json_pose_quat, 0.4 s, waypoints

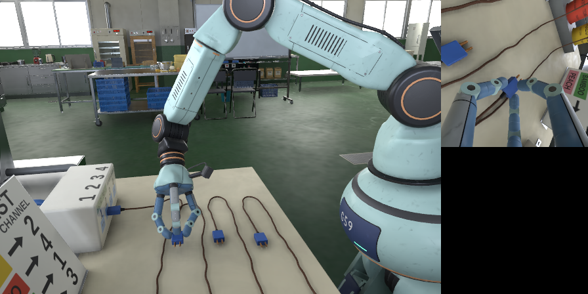R 473 -41 52, 1 69 -72, 87 35 35, 21, tips 0 -21 146, 12 7 143, -19 10 146. Base. Camera 469 557 445, -15 -93 -32, -99 17 -2
{"arm": {"position": [0.473, -0.041, 0.052], "rotation": [0.186, -0.468, -0.800, -0.325], "gripper": 0.021, "thumb": [0.000, -0.021, 0.146], "index": [0.012, 0.007, 0.143], "middle": [-0.019, 0.010, 0.146]}, "base": [0.000, 0.000, 0.000]}

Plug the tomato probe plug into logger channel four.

{"arm": {"position": [0.503, -0.122, 0.092], "rotation": [0.104, -0.644, -0.666, -0.362], "gripper": 0.006, "thumb": [0.000, -0.016, 0.144], "middle": [-0.014, 0.004, 0.142]}}
